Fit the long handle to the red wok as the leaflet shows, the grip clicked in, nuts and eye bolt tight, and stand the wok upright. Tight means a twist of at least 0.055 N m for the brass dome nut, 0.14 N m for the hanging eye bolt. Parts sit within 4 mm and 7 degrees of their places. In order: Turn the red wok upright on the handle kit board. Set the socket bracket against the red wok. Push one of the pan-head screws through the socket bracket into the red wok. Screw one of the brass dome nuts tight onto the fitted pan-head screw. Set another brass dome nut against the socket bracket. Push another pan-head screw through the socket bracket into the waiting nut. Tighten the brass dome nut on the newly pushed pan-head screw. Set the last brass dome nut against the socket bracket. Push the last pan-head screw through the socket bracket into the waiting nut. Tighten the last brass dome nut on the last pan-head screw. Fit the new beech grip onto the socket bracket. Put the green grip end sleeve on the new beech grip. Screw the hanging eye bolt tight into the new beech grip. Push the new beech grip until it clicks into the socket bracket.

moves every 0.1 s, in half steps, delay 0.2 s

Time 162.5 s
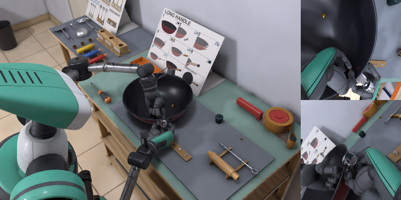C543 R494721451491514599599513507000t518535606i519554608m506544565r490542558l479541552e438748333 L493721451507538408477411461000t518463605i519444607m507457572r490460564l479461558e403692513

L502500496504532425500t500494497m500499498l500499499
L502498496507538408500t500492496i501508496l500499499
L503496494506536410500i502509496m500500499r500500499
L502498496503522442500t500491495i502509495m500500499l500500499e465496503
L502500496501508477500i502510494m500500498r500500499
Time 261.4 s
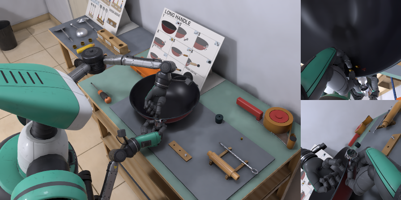C543 R488718451525504597597503475000t517535606i519554608m506544567r490542559l479541554e426751338 L486717452475537411540420456004t519467606i520441608m506455563r490457556l478458551e423678506

Rt501503499 Li499499500m500502508r500502507l500501503
Lm500500506
Ll500500502
hold
Lm500500502r500500503l501501505
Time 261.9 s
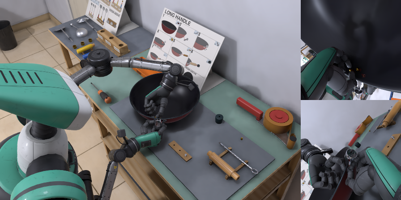C543 R488718451525504597597503475000t517536606i519555609m506544568r490541560l478541555e426751338 L486717452475538411563437456004t518467606i519440608m506457572r490460563l478460555e431677501

L500498500t500495500i500505500m500500502
L501498501l501501503
Lt500501500i500505500
L501500501t500502499i500500499
Lt500499498i500502498r500500499l500500499
Ri501497498 Lt500495497i501504497m500500497r500500497l500500497
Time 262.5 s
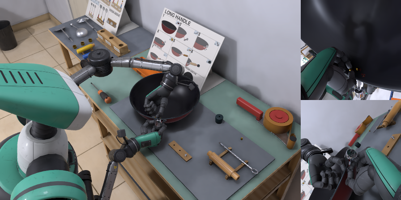C543 R488718451525504597597503475000t517536606i519555609m506544568r490541560l478541555e426751338 L486717452475537411563437456000t518465607i518443608m506457574r490460566l479461560e432677501

Lt500494497i501506497l501500497
Lt501495498i501504498m500500497r500500497l501499497
Lt500497499i500502500m500500497r500500497l501499497
Lt501497499i500501501m500500497
Li500501500m500500497r500500497
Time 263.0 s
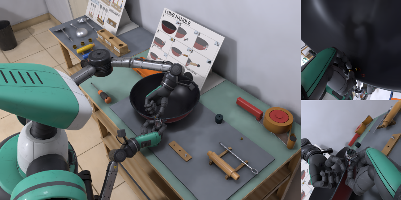C543 R488718451525504597597503475000t517536606i519555608m506544568r490541560l478541555e426751338 L486717452475537411563437456000t517465606i519445606m507457571r490460563l479461557e432677501

Lr500499498l500499499
Rt501502499
Rt500501500i500499499
Rt500499500i500501500
hold
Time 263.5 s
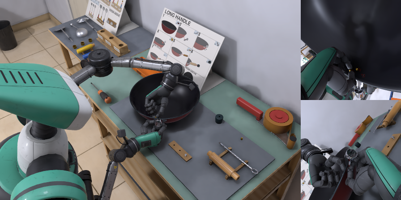C543 R488718451525504597597503475000t517536606i519555608m506544568r490541560l478541555e426751338 L486717452475537411563437456000t517465606i519445607m507456567r490459560l479459554e432677501

Rt500498500i500502500
Rt500497500i500503500 Lt500497499i500502500
Rt500498500 Lm500499499
Rt500501500 Lr500499499
Lt500496498
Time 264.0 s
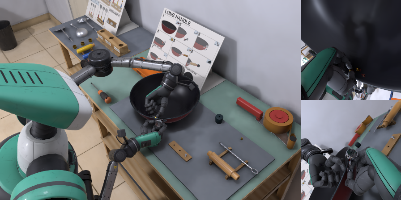C543 R488718451525504597597503475002t517533606i519557608m506544568r490541560l478541555e426751338 L486717452475537411563437456000t518465606i519445607m507456567r490459560l479459554e432677501

hold
L501498499
R499498499 L503496500
Ri499501501 L503494500t501496498i501503498m500500499l500500499
Lr500500499
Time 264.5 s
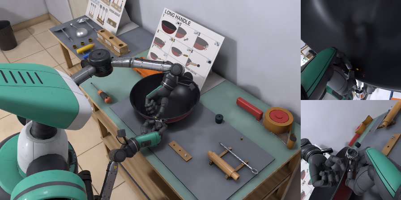C543 R488718451525504597597503475001t517535606i519558608m506544568r490541560l478541555e426751338 L486717452475537411563437456000t517465606i519445608m507456566r490458559l479459554e432677501

Li501504498
hold
R500500500i501500499
hold
hold
